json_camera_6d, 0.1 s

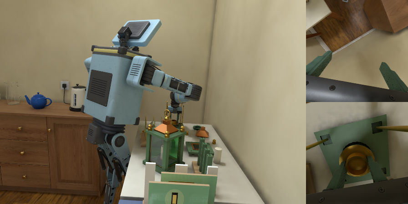R 166 153 1783, -5 97 23, 100 5 -2, 46. L -167 -332 2074, -5 97 24, -70 -20 69, 110. Base. Camera 622, 5 -97 -24
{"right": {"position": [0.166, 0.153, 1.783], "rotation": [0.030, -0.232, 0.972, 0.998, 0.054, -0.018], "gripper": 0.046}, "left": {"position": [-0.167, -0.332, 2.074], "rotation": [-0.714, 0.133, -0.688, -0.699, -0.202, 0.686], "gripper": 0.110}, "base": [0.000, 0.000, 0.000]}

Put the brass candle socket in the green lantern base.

{"right": {"position": [0.166, 0.158, 1.784], "rotation": [0.030, -0.234, 0.972, 0.998, 0.054, -0.018], "gripper": 0.036}, "left": {"position": [-0.167, -0.332, 2.073], "rotation": [-0.714, 0.133, -0.687, -0.699, -0.202, 0.687], "gripper": 0.110}, "base": [0.000, 0.000, 0.000]}
